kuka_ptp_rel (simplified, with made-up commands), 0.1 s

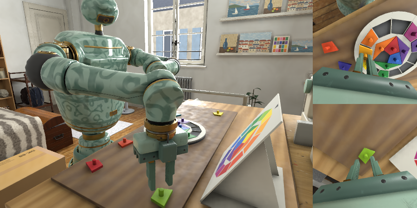R joints 95 43 -92 57 120 -100 -95, 620 -392 858, -1 0 -100, 64 76 0, 32. L joints 91 -2 -86 84 117 -113 84, 445 -87 876, -1 0 -100, 63 77 -1, 11. Torso joints 253. Base. Camera 782 -724 1143, -44 86 -26, 89 46 -1

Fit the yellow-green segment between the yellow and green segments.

R: PTP_REL {A1 -0.03, A2 0.06, A3 -0.03, A4 0.19, A5 -0.19, A6 0.14, A7 0.03}
L: PTP_REL {A1 -0.12, A2 -0.08, A3 -0.04, A4 -0.16, A5 -0.15, A6 0.07, A7 -0.11}
L: GRIP(0.0)
